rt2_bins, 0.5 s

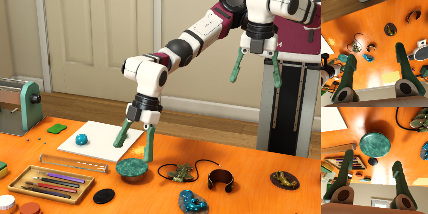R 654 -351 85, 34 -16 -93, 43 90 0, 100. L 523 -59 278, 0 0 -100, 0 100 0, 100. Camera 1773 86 780, -86 -28 -43, -31 95 1

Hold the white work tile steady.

0 130 124 114 128 128 128 0 128 128 128 128 128 128 0
